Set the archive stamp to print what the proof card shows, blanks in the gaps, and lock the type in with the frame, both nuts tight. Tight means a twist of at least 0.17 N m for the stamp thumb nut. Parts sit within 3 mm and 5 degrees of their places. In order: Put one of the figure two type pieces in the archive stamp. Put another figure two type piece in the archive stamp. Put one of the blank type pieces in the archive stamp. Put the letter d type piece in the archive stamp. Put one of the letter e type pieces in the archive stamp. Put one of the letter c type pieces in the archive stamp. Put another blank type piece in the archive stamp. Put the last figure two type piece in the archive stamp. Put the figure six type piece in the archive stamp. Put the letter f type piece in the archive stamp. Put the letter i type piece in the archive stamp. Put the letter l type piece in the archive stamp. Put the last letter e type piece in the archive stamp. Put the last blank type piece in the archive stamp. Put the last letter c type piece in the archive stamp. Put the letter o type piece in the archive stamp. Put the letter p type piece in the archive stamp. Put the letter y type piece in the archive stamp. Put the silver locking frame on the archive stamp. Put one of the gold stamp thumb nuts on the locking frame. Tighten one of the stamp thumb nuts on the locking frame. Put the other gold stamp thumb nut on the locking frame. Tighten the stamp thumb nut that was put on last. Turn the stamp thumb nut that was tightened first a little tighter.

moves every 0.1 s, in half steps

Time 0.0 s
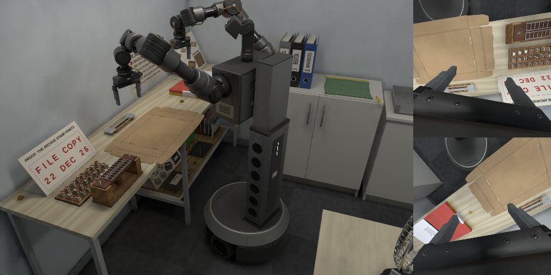C533 R463661710500600500433500426110e532591719 L405675612500600500432500426110e450601567

hold
R500496500 L500496500
R500488500e500488500 L500488500e500488500
R502476501e499476502 L500476500e500476500
R502464501e499462502 L502464501e498464499
R502454501e501456498 L502454501e500456500
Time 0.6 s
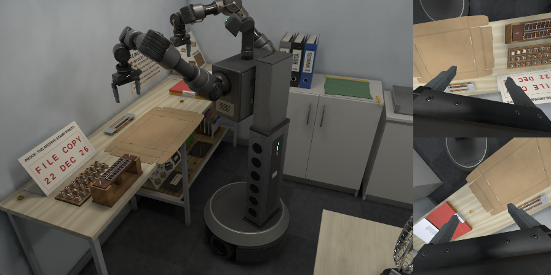C533 R463657710500600500433500426110e532587719 L405671612500600500433500426110e450597567

R500444500e502450494 L502444501e503448503
R500442500e502450494 L500442500e505446504
R500448500e501452496 L500446500e501450503
R502454501e500454500 L500452500e500454500
R500456500e500456500 L500456500e500456500
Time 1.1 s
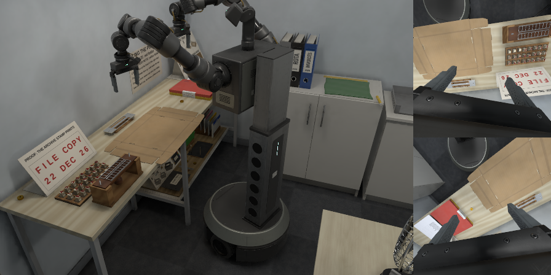C533 R463644710500600500433500426110e533575718 L405658612500600500433500426110e450584568

R500456500e499456502 L500458500e500456500
R500456500e500456500 L502456501e500456500
R502454501e500456500 L502454501e500456500
R502456501e500456500 L502456501e500456500
R500456500e500456500 L500456500e500456500
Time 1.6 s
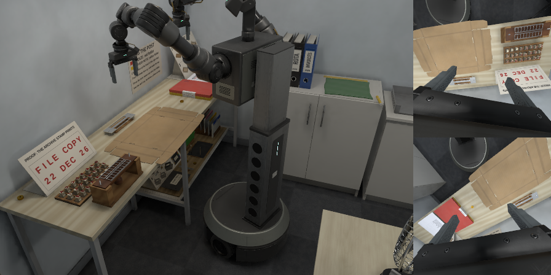C533 R463632710500600500433500426110e533563718 L406647612500600500433500426110e450573568

R500458500e500456500 L500456500e500456500
R499458502e499456502 L500456500e498456499
R499456502e499454502 L500456500e498456499
R502454501e500454500 L502454501e498454499
R502452501e500454500 L502452501e500454500
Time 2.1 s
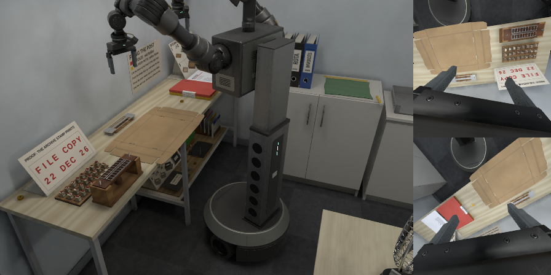C533 R462622710500600500433500426110e532552718 L405636612500600500433500426110e450562568

R502454501e500454500 L502454501e500454500
R500462500e499456504 L500462500e496458499
R500472500e497462508 L500472500e495466496
R500484500e497478508 L500486500e497480497
R500494500 Le498494499
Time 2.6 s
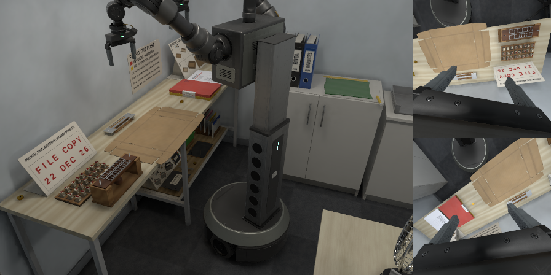C533 R463613710500600500433500426110e532543719 L406628612500600500432500426110e450553567

hold
hold
hold
hold
hold
B500500503
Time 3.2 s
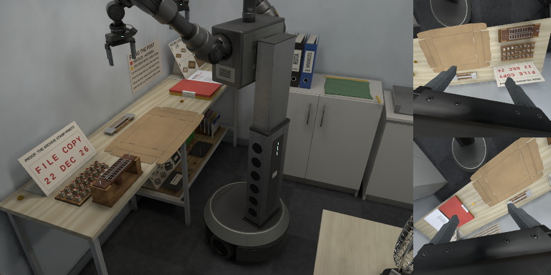C533 R463613710500600500433500426110e532543719 L406628612500600500433500426110e450553567

B500500509
L500498500 B500500515
B500500521
B500500527
B500500532
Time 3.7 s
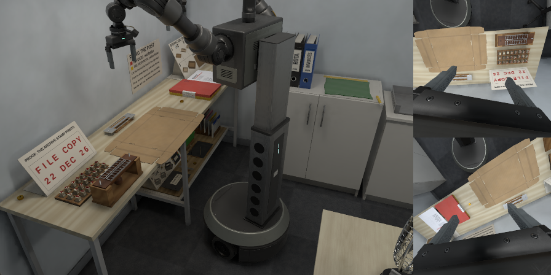C533 R458613703500600500438500421110e528543717 L409627601500600500438500421110e455553561

R501500498 L501500498 B500500537
B500500543
B500500548
L503498497 B500500552
R501498498 B500500556
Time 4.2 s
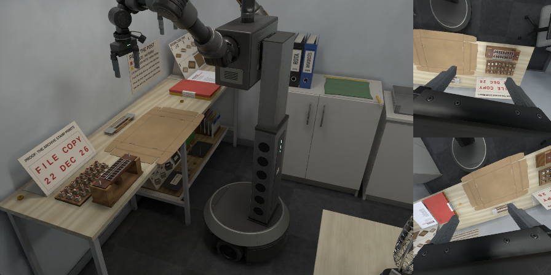C533 R450613684500600500453500412110e517543711 L420627574500600500453500412110e471553544

B500500561
B500500565
B500500569
B500500571
B500500575
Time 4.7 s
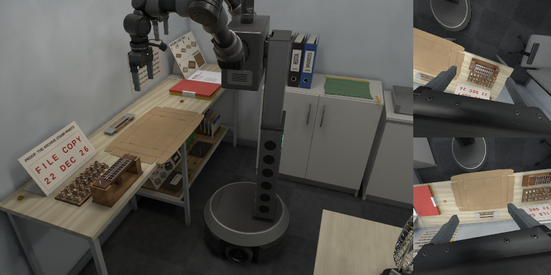C533 R445613655500600500477500403110e503543698 L444627541500600500477500403110e500553526

B500500578
L503500499 B500500580
B500500582
R503500499 B500500584
B500500585
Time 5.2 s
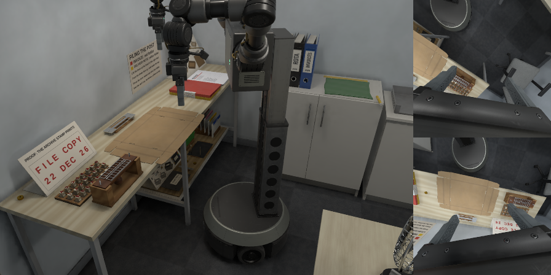C533 R449613619500600500508500400110e491543679 L482628511500600500508500400110e541553513

B500500586
B500500585
B500500586
B500500585
B500500583
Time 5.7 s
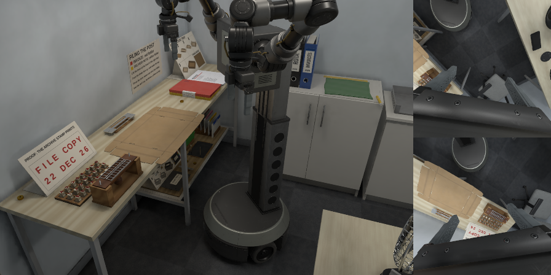C533 R465613585500600500540500408110e485543655 L531628493500600500539500408110e585553515

B500500582
B500500582
B500500579
R499498502 B500500576
B500500572
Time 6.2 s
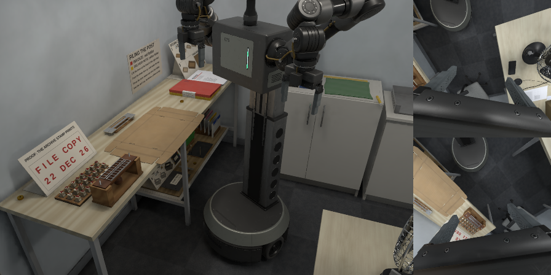C533 R488613560500600500565500424110e486543632 L579628492500600500565500424110e625553529

B500500569
B500500567
L497498501 B500500563
B500500558
B500500554
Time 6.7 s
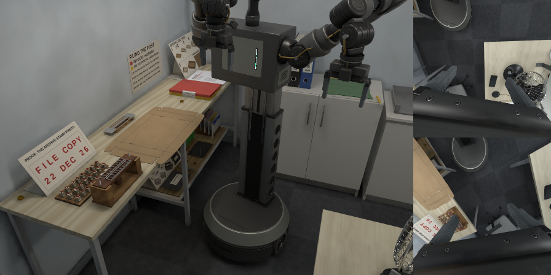C533 R511613546500600500581500442110e493543615 L615627501500600500581500442110e652553548

R497500501 B500500549
B500500544
B500500539
R497500501 L496500501 B500500534
B500500528
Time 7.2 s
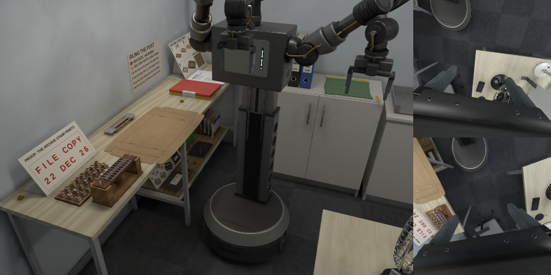C533 R527613540500600500589500455110e499543605 L637627511500600500589500455110e667553565

R497500501 B500500522
L498498499 B500500517
R496500501 L496498499 B500500511
B500500505
B504500501
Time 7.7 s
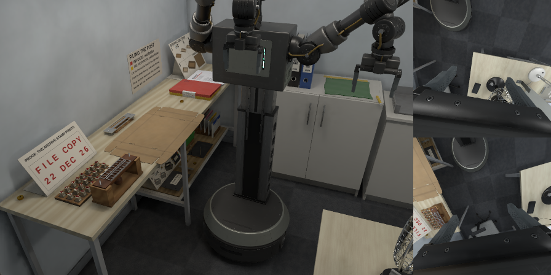C533 R532613538500600500591500459110e501543601 L643627515500600500591500459110e671553571

B515500500
B528500500
B539500499
B549500499
B557500500
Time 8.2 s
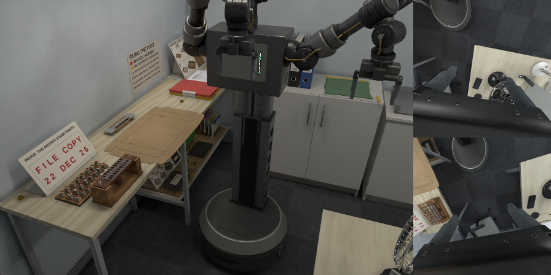C533 R524613520500600500591500459110e495543586 L635627497500600500591500459110e665553555

B561500500
B562500500
B560500500
B555500500
B547500500
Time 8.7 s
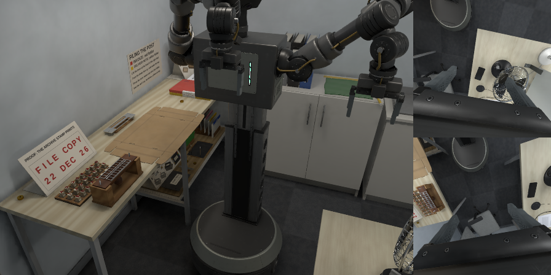C533 R510613490500600500591500459110e481543556 L621628467500600500591500459110e651553526

B538500500
B526500500
B512500500
hold
hold
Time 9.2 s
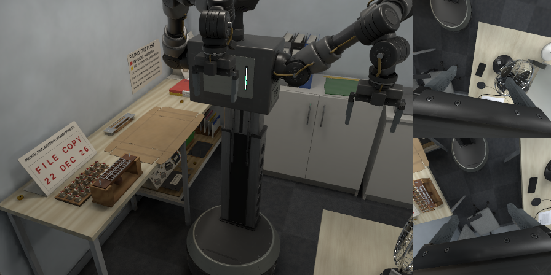C533 R507613482500600500591500459110e476543545 L618627459500600500591500459110e646553515

hold
hold
hold
R482512504500508500500
R464522520500516500500e453490508
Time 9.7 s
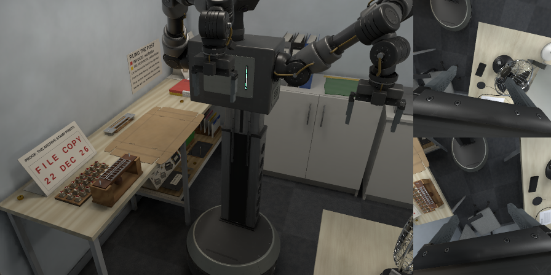C533 R505615483500600500590500456110e475543546 L618628458500600500591500459110e646553515

R440534535500528500500e423490508
R420546543501540498500e401498507
R407556545501548498500e385506504
R403558544500554500500e386514506
R403558544502558501500e385524504
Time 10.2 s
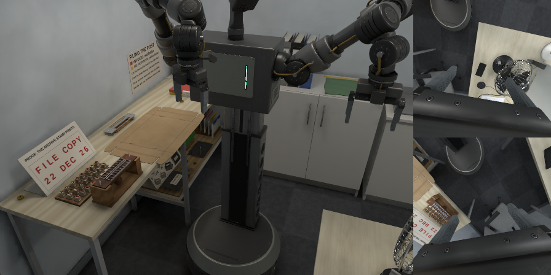C533 R485627493500600500567500426110e451543548 L618627459500600500591500459110e647553515

R406558547502560501500e386532506
R408556549500562500500
R406558549500564500500
R406558549500566500500
R406558547502568501500
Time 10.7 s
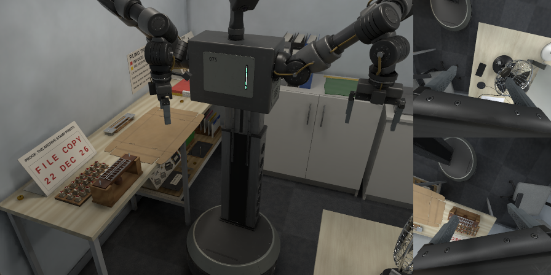C533 R461642505501600500518500402110e424551551 L618627459500600500591500459110e647553515

R406558547502570501500
R407558545501572503500e422536537
R406558547501572503500e427538543
R406556547500572500500e427542548
R406558549500572500500e426546551
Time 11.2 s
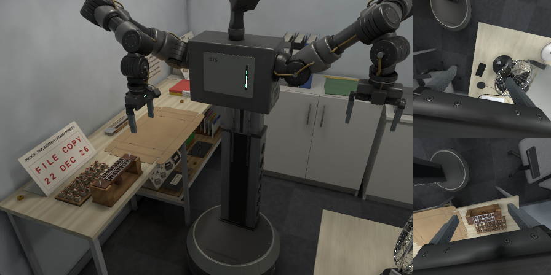C533 R438656517501600500457500410110e404562561 L618627459500600500591500459110e647553515

R404558548500574500500
R405558546502572501500
R406558547501572503500
R406558547501570503500
R406558547499566502500
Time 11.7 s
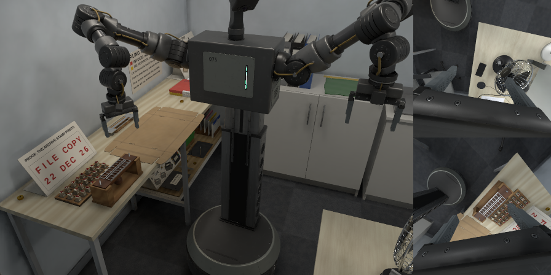C533 R415671529500600501413501452110e388575575 L618627459500600500591500459110e647553515

R406558547499564502500
R406558547499564502500e453576571
R405558546500564500500e460578571
R407558545500560500500
R406560547499556502500
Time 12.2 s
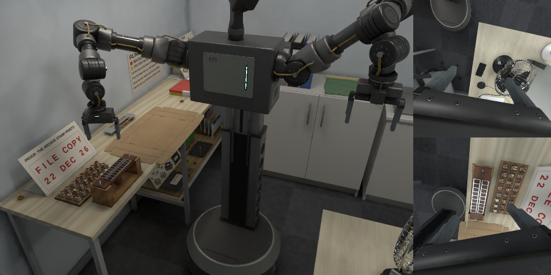C533 R391686540501600500400501504110e377593593 L618627459500600500591500459110e646553515

R412562544499552502500
R420566539499546502500e486560544
R432566532499538502500
R457558522499526502500
R480544508499514502500e497534503
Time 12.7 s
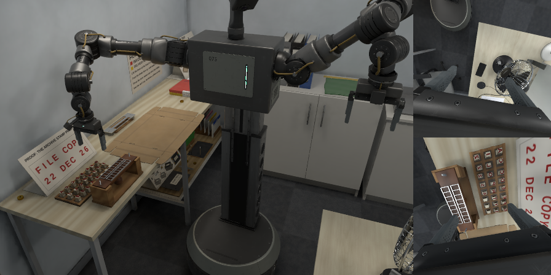C533 R375701549500600500407500536110e374605603 L618627459500600500591500459110e647553515

R496522501e499524497
R501508498
hold
R500500500
hold
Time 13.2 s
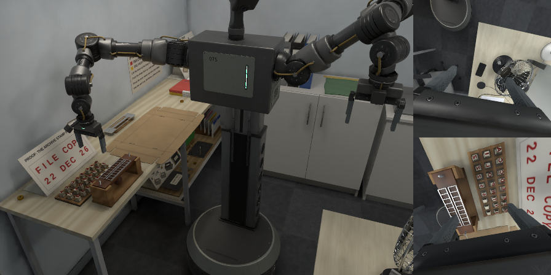C533 R375703548500600500407500537110e373608603 L618627459500600500591500459110e647553515

hold
hold
R496516488500500500460
R489534475500500500460
R481558462501500498460e499530451
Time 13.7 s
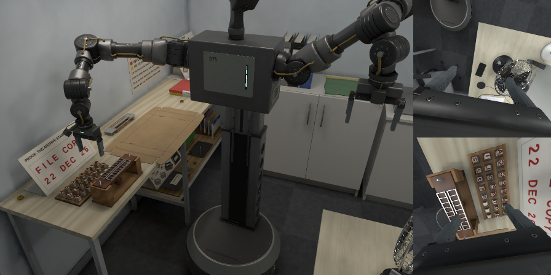C533 R373708545500600500407500537092e373609600 L618627459500600500591500459110e647553515

R474576451501500498460e502542437
R470590444500500500460
R471594442499500502460
R476592452499500502469
R482586465
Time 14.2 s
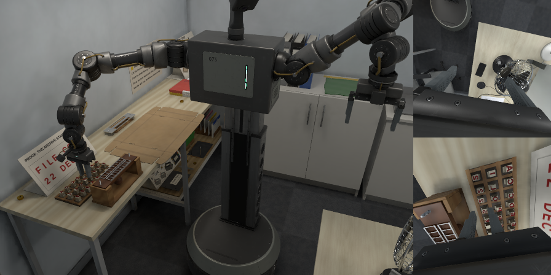C533 R367730533501600501407500537025e376621582 L618627459500600500591500459110e647553515

R490568480
R494548492
R498526499
hold
hold
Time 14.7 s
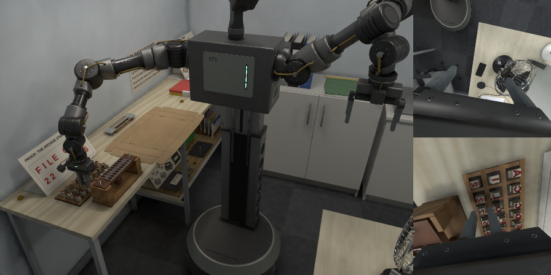C533 R366738531500600501407500537025e378629576 L618627459500600500591500459110e647553515

hold
hold
hold
R501514498
R501528496
R503532497
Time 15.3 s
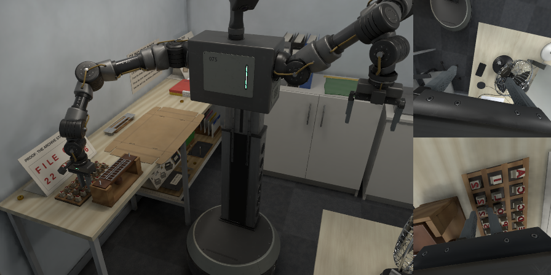C533 R366742531500600501407500537025e379630575 L618627459500600500591500459110e647553515

R501526496
R501518498
hold
R500502500
hold
R499500502498500499483
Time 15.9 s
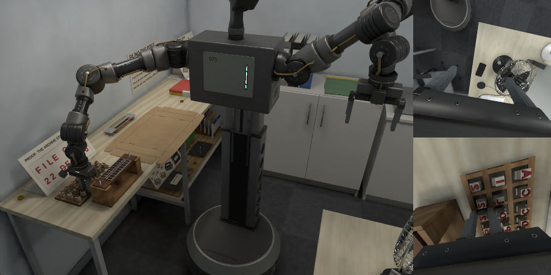C533 R366745530500600501407500537025e380633573 L618627459500600500591500459110e647553515

hold
hold
hold
hold
hold
R500488500
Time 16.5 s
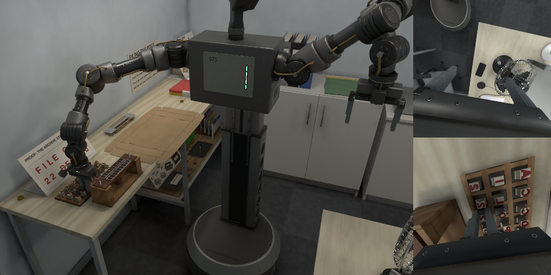C533 R366745530500600500407501537015e379633574 L618627459500600500591500459110e647553515

R500466500
R502436501
R505408504e484436528
R516394509
R527390515
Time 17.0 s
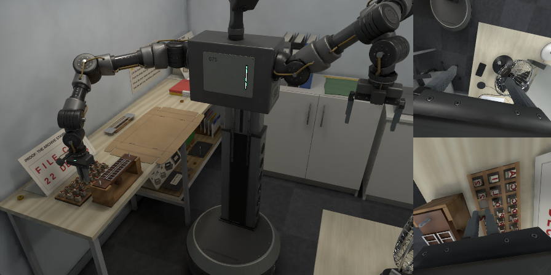C533 R367728531500600499407500537015e376622580 L618627459500600500591500459110e647553515

R546402526
R567422539
R585448549
R596474555
R601490557e496492530
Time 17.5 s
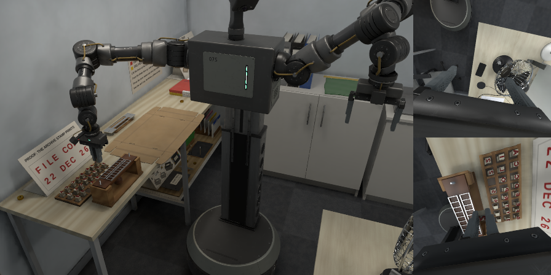C533 R384711540500600499407500537015e374613594 L618627459500600500591500459110e647553515

R604498560e500498519
R597508556
R588526552
R563536538
R533544521
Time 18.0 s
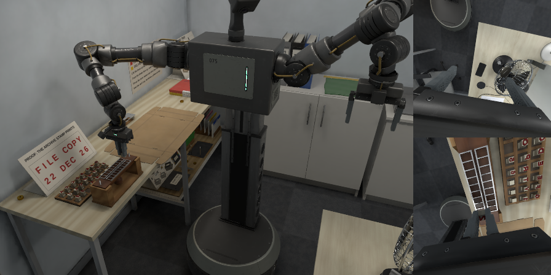C533 R406715553500600500407500537015e373616595 L618627459500600500591500459110e646553515

R510536508
hold
hold
hold
hold
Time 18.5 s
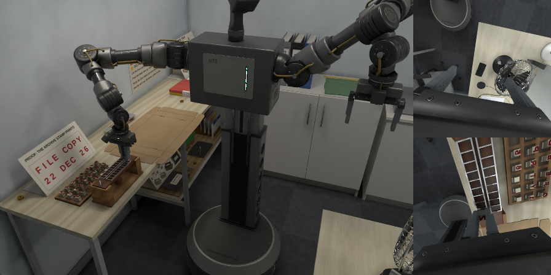C533 R407719554500600500407501537015e373619594 L618627459500600500591500459110e646554515

hold
R500502500
R501504498e500508500
Re501512498
Re500512500
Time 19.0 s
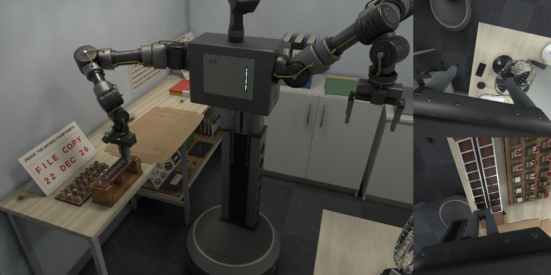C533 R408720554500600500407501537015e373620594 L618627459500600500591500459110e646554516

Re500508500
Re500506500
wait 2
R500504500
R500508500
R499510502
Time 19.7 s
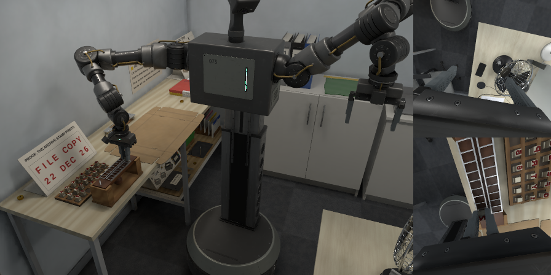C533 R408720554500600500407501537015e373620594 L618627459500600500591500459110e646554516

R499510502
R500512500
R500512500
hold
hold
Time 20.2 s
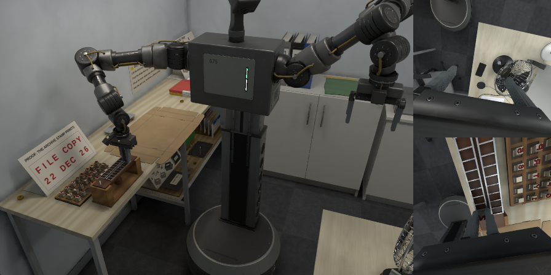C533 R408723554500600500407500537015e374622594 L618627459500600500591500459110e646554516

R499502497
R501502498499500502500
hold
hold
hold
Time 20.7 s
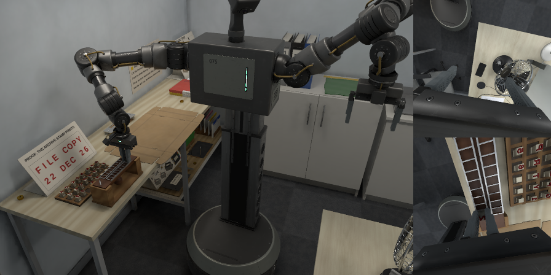C533 R408723554500600500407500537015e374622593 L618627459500600500591500459110e646554516

R498500499
hold
hold
hold
R501500498500500500515
R501500498500500500507
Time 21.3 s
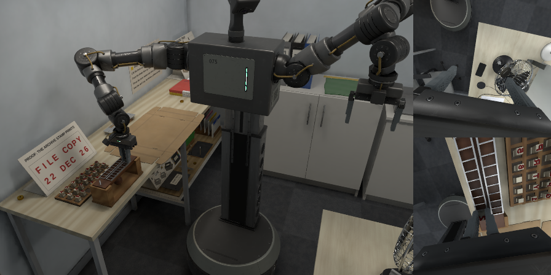C533 R408723554500600500407500537015e374622593 L618627459500600500591500459110e646554516

hold
R500500500
R500494500
R499474502
R488460492500500500503
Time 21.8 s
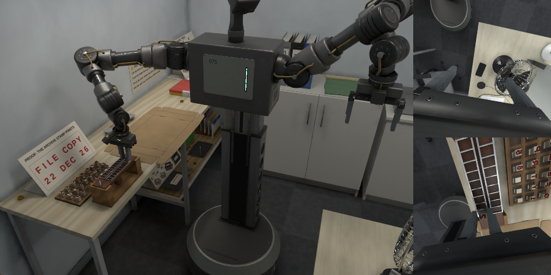C533 R407720554500600500407500537022e374621594 L618627459500600500591500459110e646554516

R462458475
R435468455
R415482440
R406494435
R402500434e506492462
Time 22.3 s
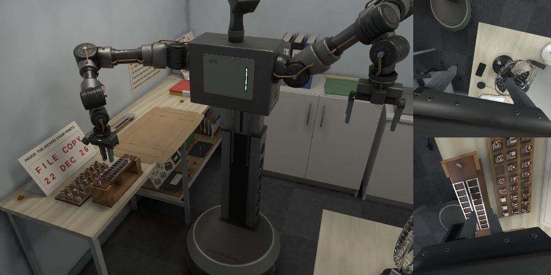C533 R389714541500600500407500537025e374617593 L618627459500600500591500459110e646554516

R404504434e507490454
R406510433
R411526439
R421552444
R436578458
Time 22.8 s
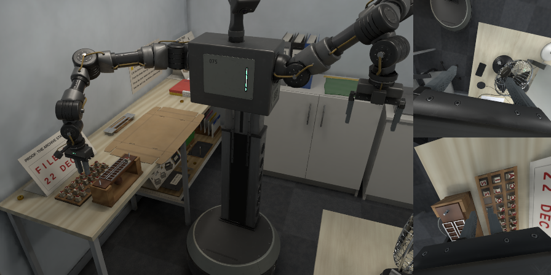C533 R368721526501600500407501537025e376619579 L618627459500600500591500459110e646554516

R457590471
R475586485
R491568495
R498544499
R500522500
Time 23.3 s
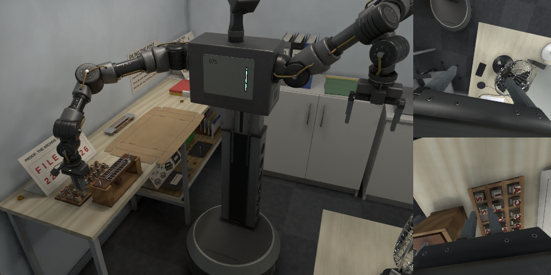C533 R363738523500600500407500537025e380631570 L618627459500600500591500459110e646554516

hold
hold
hold
R498514506
R497528508
R499534508
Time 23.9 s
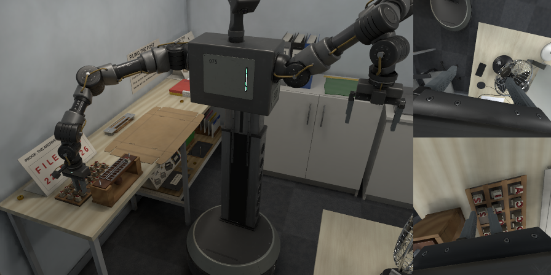C533 R362742524500600500407500537025e381633569 L618627459500600500591500459110e646554516

R499526502
R500518500
hold
R502504501
hold
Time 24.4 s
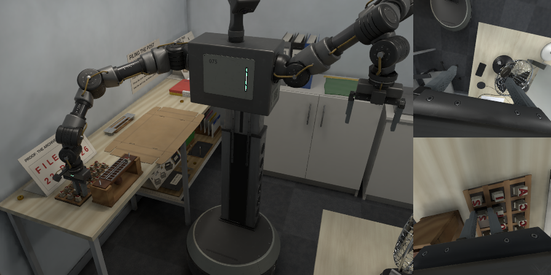C533 R363745524500600500407500537025e381636568 L618627459500600500591500459110e646554516

R500500500500500500483
hold
hold
hold
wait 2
R500488500
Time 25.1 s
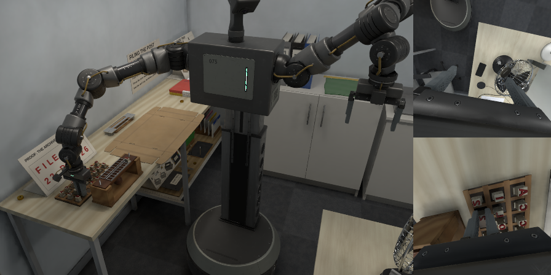C533 R362745524500600500407500537015e382636568 L618627459500600500591500459110e646554516

R500464500
R504434501
R507406504
R519392513e479426539
R531388521
